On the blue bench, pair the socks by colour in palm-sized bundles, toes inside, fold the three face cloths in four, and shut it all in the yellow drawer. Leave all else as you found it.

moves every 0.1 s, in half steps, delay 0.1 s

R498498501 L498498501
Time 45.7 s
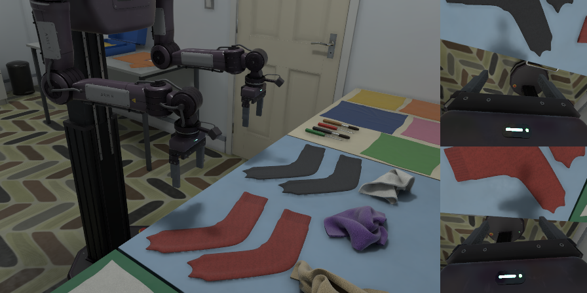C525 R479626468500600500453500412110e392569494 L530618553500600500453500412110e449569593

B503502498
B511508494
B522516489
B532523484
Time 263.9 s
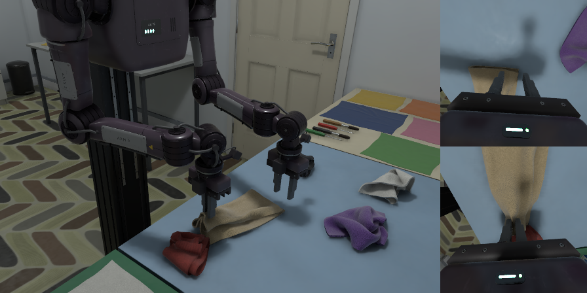C525 R494642446500600500570500428007e411587469 L548643473500600500566500425040e490586541

hold
R503494498489500491500
R507488495480500482500
R504486492479500480500
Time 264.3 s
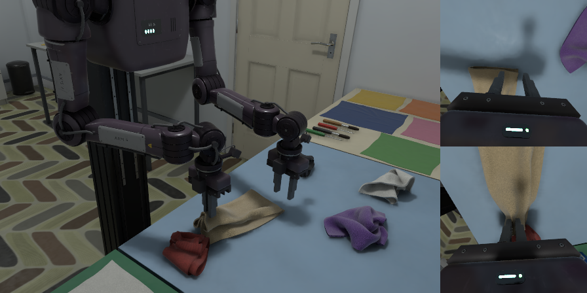C525 R495642445505600494570493429007e408587465 L548643473500600500566500425040e490586541

R505484494481500479500
R507484495481498479500
R507486495479498480500
R507486495479500480500
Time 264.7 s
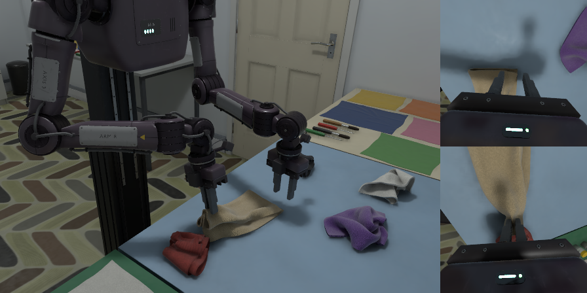C525 R496638444520596479567471432007e399583443 L548643473500600500566500425040e490586541

R505486497481500479500
R505488497481500479500
R502490496482500481500
R498494497488500489500
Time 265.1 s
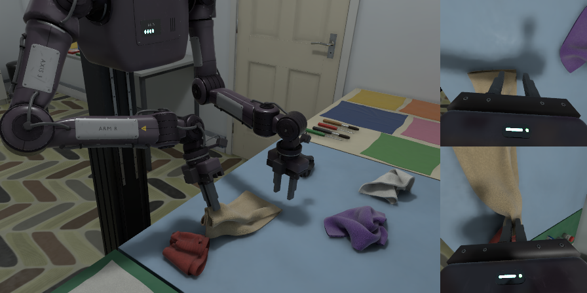C525 R498635442534587465561451437007e404569416 L548643472500600500566500425040e490586541

hold
hold
R498498504
hold
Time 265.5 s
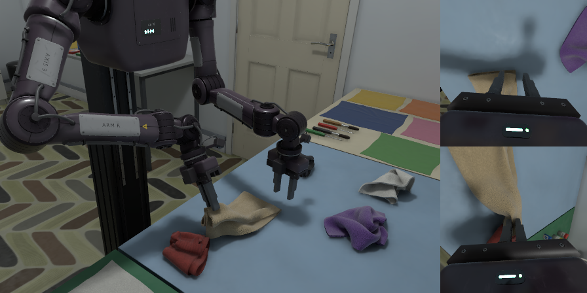C525 R498635442537585462559447439007e409563409 L548643473500600500566500425040e490586542

hold
R498514504500500500500
R496528508503502501500
R494530509503502501500
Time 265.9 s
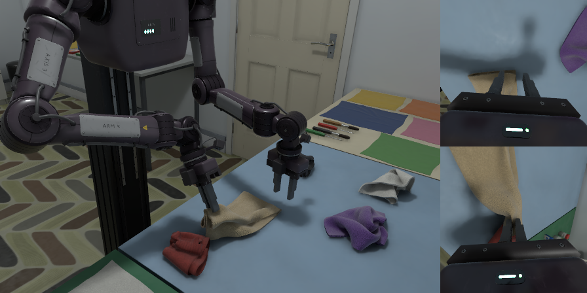C525 R497637442536585463559448439007e409563409 L548643473500600500566500425040e490586541

R491528511504502502500
R487526513505502504500
R484524518509502506500
R480520521510502508500
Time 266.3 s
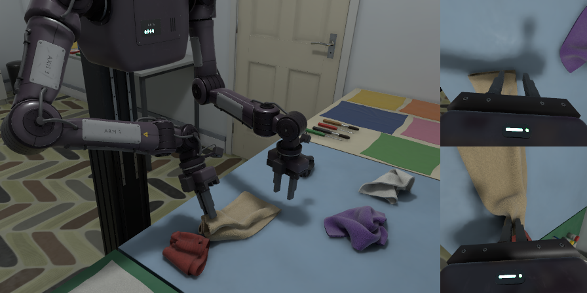C525 R495644445533588466560452436007e410565411 L548643473500600500566500425040e490586541

R479520522510502508500
R480518524509504506500
R481518522510504508500
R485518520512502511500
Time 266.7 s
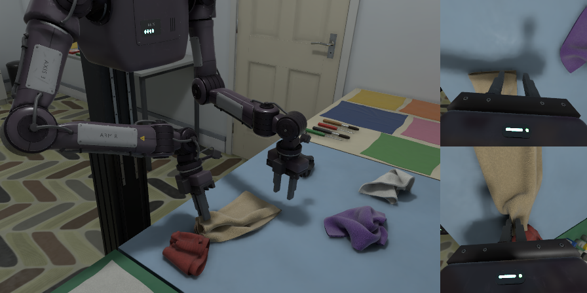C525 R491648449528592472561461431007e405570417 L548643473500600500566500425040e490586541

R485518520516502516500
R485516517518502516500
R484516516518502516500
R486516515517500518500
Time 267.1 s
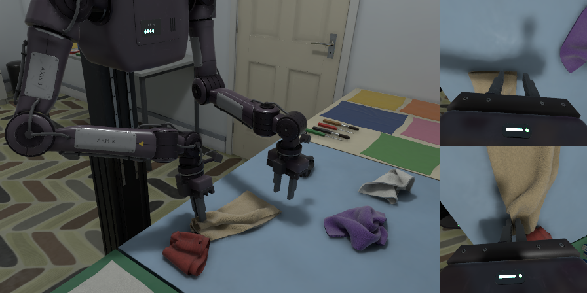C525 R488652453517597483563477426007e399578430 L548643473500600500566500425040e490586541

R486516512516500516500
R488512508510502510500
R493508505
hold
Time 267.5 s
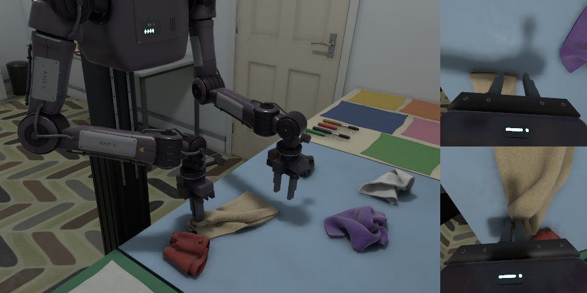C525 R486654454508599492564489424007e398583445 L548643473500600500566500425040e490585541

hold
R498506501501498502504
R499506498501498502516
R499504498
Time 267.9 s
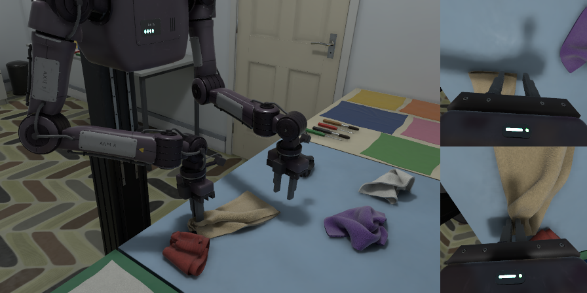C525 R486653454508599493564489424007e398583445 L548643473500600500566500425040e490585541

R501502497499500503527
R505498494
R507494493500500500506
R509482492
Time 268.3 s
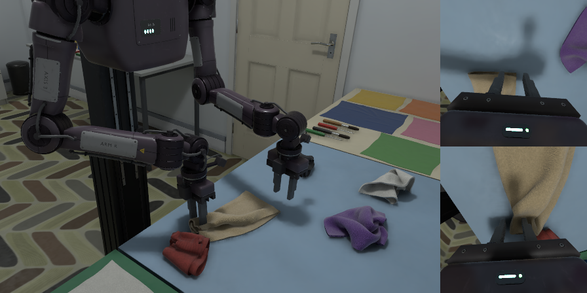C525 R486653454507600493565490424038e398584447 L548643473500600500566500425040e490586541

R509472492499500498505
R507466493
R507466493500502500500 L499498503500502500500
R510474493500516500500 L498498501499514498500
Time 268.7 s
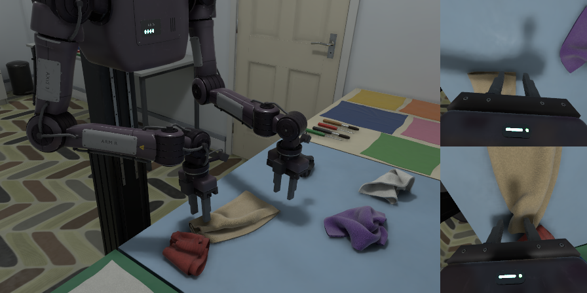C525 R488647451508599493564490424044e399585452 L548643473500600500566500425040e490586541

R509484492501528497500 L497498499498528497500
R508488490502532496500 L496500498499534496500
R509490492503532498500 L496498498499534496500
R509490492502532499500 L495496496499532496500
